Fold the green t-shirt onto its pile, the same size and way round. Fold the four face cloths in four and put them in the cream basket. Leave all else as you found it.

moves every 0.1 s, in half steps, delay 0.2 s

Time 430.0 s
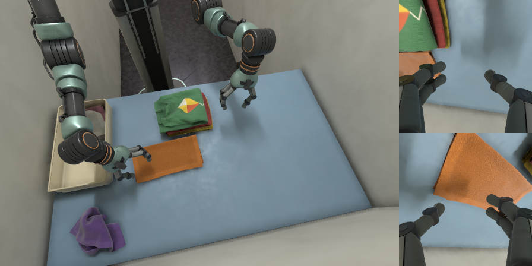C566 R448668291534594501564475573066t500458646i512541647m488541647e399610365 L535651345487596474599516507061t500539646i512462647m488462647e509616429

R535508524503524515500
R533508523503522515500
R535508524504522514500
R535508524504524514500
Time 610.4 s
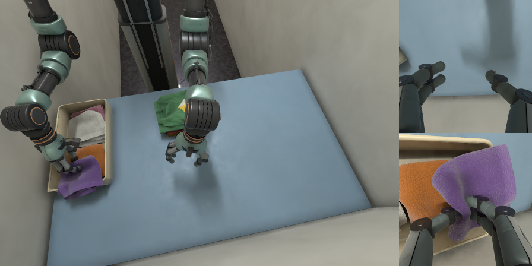C566 R391666290508594467517466408001t500488644i512507645m488506646e379622389 L490651291477595481596519480063t500541645i512461647m488460647e497615380

R495504518
R495506518
R493506517502502501500
R494504515
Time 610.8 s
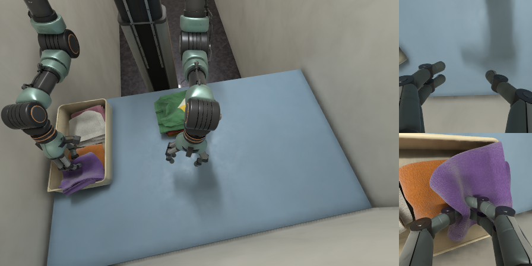C566 R390667293508594468517467407001t500488644i512507645m488506646e378622391 L490651291477595481596519480063t500541645i512461647m488460647e497615380

R496504516502500501500
R497506514
R497506514503500499500
R497506514
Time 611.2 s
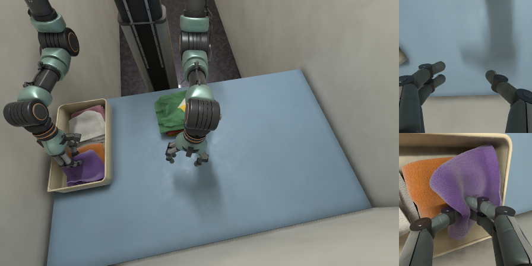C566 R388669296508595469517468407001t500488644i512507645m488506646e377622394 L490651291477595481596519480063t500541645i512461647m488460647e497615380

R496504516504500502500
R497504514504500502500
R498506512
R498506512504502500500
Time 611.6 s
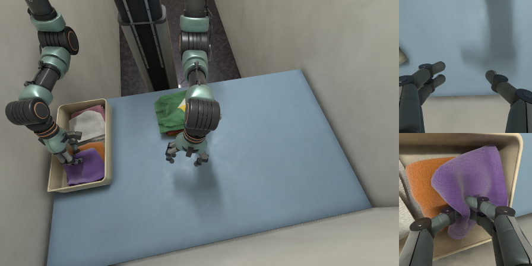C566 R388671299507595471518470406001t500488644i512507645m488506646e376623395 L490651291477595481596519480063t500541645i512461647m488460647e497615380

R497506514
R498506512504500502500
R498506512
R498506512502500501500
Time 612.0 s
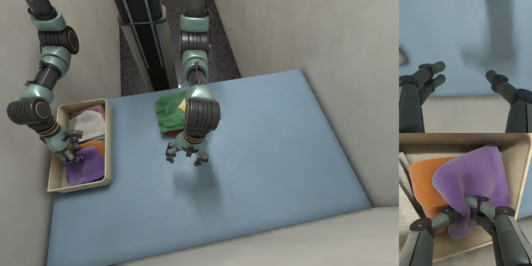C566 R387672302507596473517472405001t500488644i512507645m488506646e376623396 L490651291477595481596519480063t500541645i512461647m488460647e497615380

R496506511503500499500
R497506510504500500500
R498506508
R499502506502502501500
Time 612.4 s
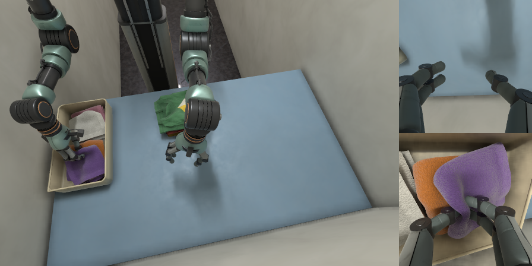C566 R386674304506597475518474405001t500488644i512507645m488506645e375623398 L490651291477595481596519480063t500541645i512461647m488460647e497615380

R500500504t500525485
hold
hold
hold
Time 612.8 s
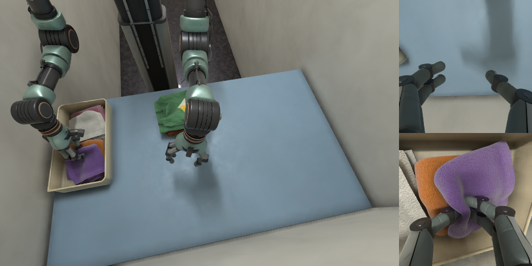C566 R386675305506597477518476405001t500488644i512506645m488506645e375623398 L490651291477595481596519480063t500541645i512461647m488460647e497615380

Rt500525486i500481490
Rt500515492i500490494m500490494
Rt500496499i500509500m500509500
Rt500482501i500523501m500523501
Rt500479502i500524501m500525501
Rt500480502i500522501m500521501
Rt500491501i500510500m500509500
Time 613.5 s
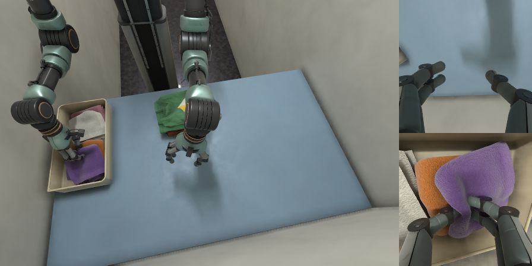C566 R386675305506597477518476405013t500484643i512514645m488514646e375623398 L490651291477595481596519480063t500541645i512461647m488460647e497615380

Rt500498500i500502500m500502500
hold
Rt500502500
R501496503m500499500
hold
R501496503
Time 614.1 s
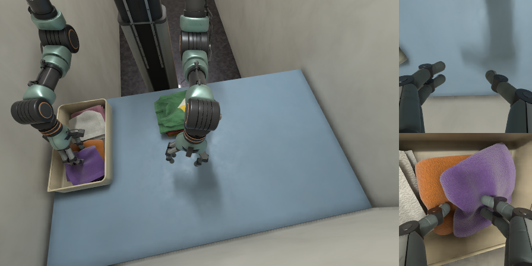C566 R386675305506597477518476404047t500467645i512531646m488532646e375623398 L490651291477595481596519480063t500541645i512461647m488460647e497615380

R500496504
hold
R498496504
R499494502
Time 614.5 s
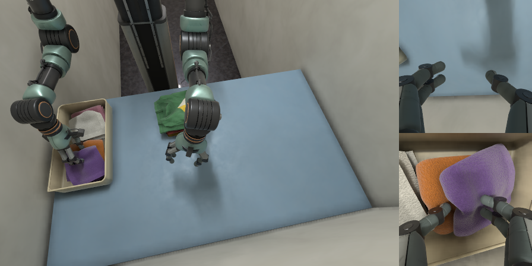C566 R386674305506597477518476405046t500468645i512531646m488531646e375623398 L490651291477595481596519480063t500541645i512461647m488460647e497615380

R500494504
R500494504
R500494504
R500492504
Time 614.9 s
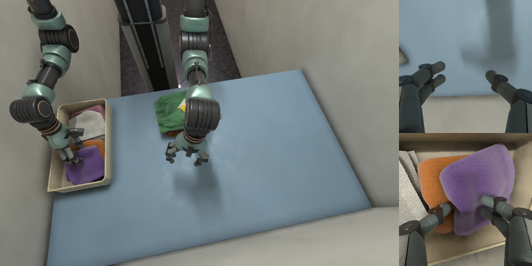C566 R386674305506597477518476405046t500468645i512531646m488531646e375623398 L490651291477595481596519480063t500541645i512461647m488460647e497615380

hold
R500494504
R500492504
R499490506
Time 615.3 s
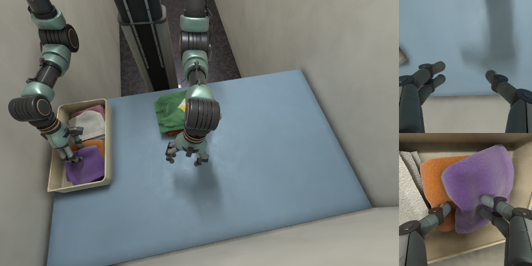C566 R386673306506597477518476405046t500468645i512531646m488531646e375623399 L490651291477595481596519480063t500541645i512461647m488460647e497615380

R498488508
R498488508
R500486509
R499484511
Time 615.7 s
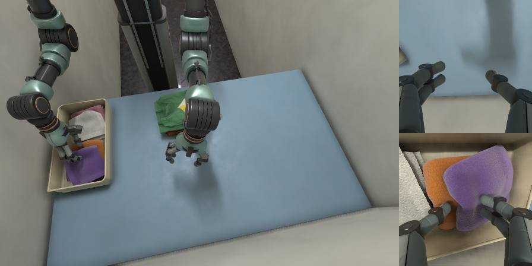C566 R386671307506597477518476405046t500468645i512531646m488531646e374623399 L490651291477595481596519480063t500541645i512461647m488460647e497615380

R499482511
R498482508
R499480506
R500480504
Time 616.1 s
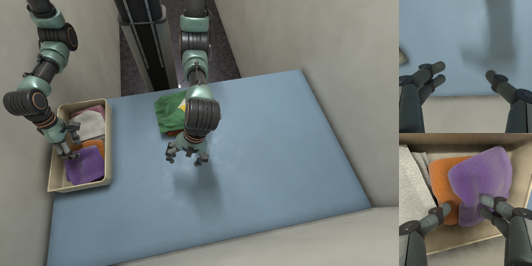C566 R385668309506597477518476404046t500468645i512531646m488531646e373623401 L490651291477595481596519480063t500541645i512461647m488460647e497615380

R501478503
R499474502
R499472502502498501500
R500470500
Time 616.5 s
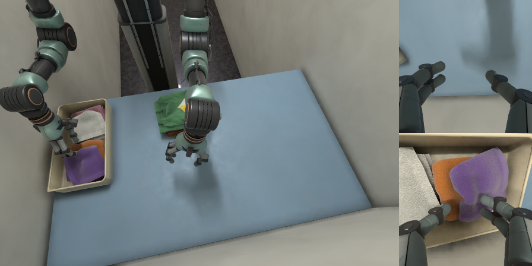C566 R385664309506597477518476405046t500468645i512531646m488531646e373623401 L490651291477595481596519480063t500541645i512461647m488460647e497615380

R502468501502500501500
R502466501
R500464500503500499500
R500460500
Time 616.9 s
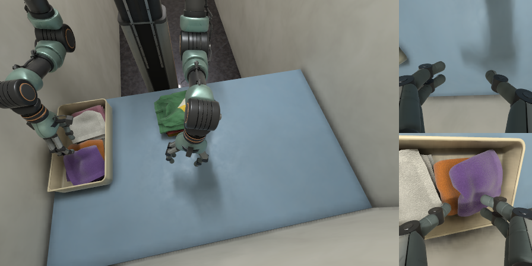C566 R385658309505597478518477404046t500468645i512531646m488531646e372622398 L490651291477595481596519480063t500541645i512461647m488460647e497615380

R500458500502500501500
R502462501502500501500
R502474501
hold
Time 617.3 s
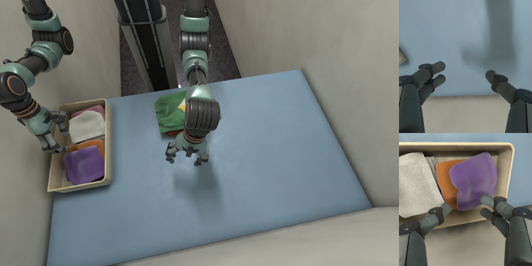C566 R385650309505598479518478404046t500468645i512531646m488531646e371622395 L490651291477595481596519480063t500541645i512461647m488460647e497615380

hold
hold
R502508492502500501500t500505500i500496500m500495500
R506516485506500501500
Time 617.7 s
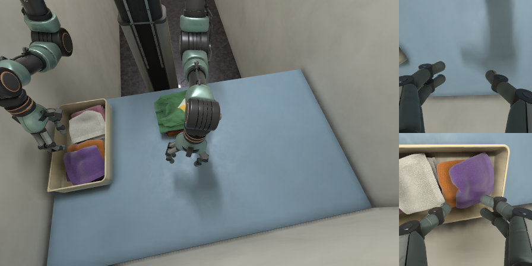C566 R385647309505598480518479404046t500468645i512531646m488531646e371622393 L490651291477595481596519480063t500541645i512461647m488460647e497615380

R507518483506500501500t500505500i500496500m500495500
R506518485504500502500t500505500i500496500m500495500
R505518487504500502500t500505500i500496500m500495500
R507518488506500501500t500505500i500496500m500495500
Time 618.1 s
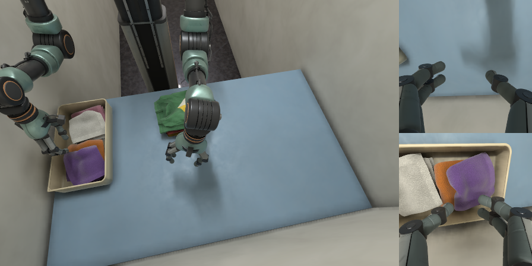C566 R386651306504598483518483403037t500473645i512527646m488526646e374622390 L490651291477595481596519480063t500541645i512461647m488460647e497615380

R504516489t500505500i500496500m500495500
R504516489504500502500t500505500i500496500m500495500
R503518490505500503500t500505500i500496500m500495500
R505518491506500501500t500505500i500496500m500495500
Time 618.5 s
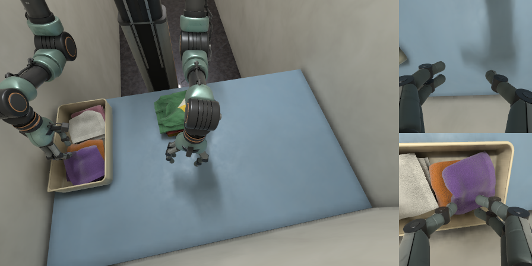C566 R387655303504599486519486403026t500479645i512523646m488521646e377621386 L490651291477595481596519480063t500541645i512461647m488460647e497615380

R503516495504500500500t500505500i500496500m500495500
R502516496504500500500t500505500i500496500m500495500
R502516496504500502500t500505500i500496500m500495500
R501516498504500502500i500496500m500495500
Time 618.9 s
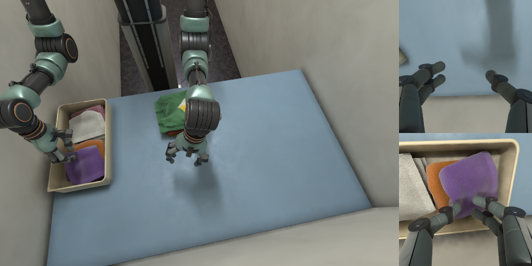C566 R388659301503600491519491402015t500485645i512518646m488515646e379620384 L490651291477595481596519480063t500541645i512461647m488460647e497615380

R500516500i500496500m500497500
R499516502i500496500
R501518503i500496500
R501520503t500502500i500499500m500499500
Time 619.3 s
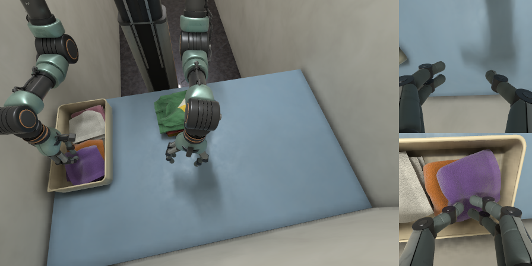C566 R388663300502600493519493402006t500489645i512514646m488510647e380620382 L490651291477595481596519480063t500541645i512461647m488460647e497615380

R501518503t500505498i500498499m500496499
R501516503t500499500i500498500m500499500
R501512503t500498500m500501500
R499508502t500497501i500499501
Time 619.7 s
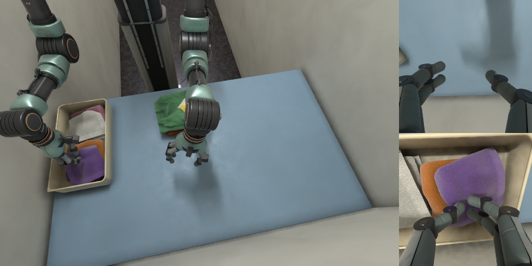C566 R388667300502600493519493402001t500492645i512511646m488509646e380620383 L490651291477595481596519480063t500541645i512461647m488460647e497615380

R499506502
R499504506
R499502511
R498500512
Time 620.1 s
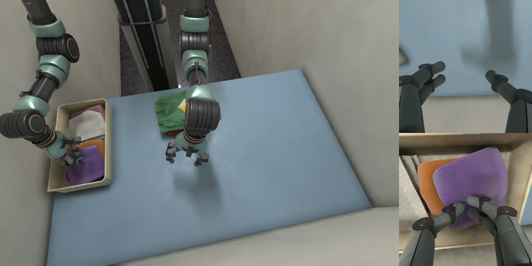C566 R388669300502600493519493402004t500489645i512510647m488510646e380621383 L490651291477595481596519480063t500541645i512461647m488460647e497615380

R497500514
R496500516
R496500516
R496502516
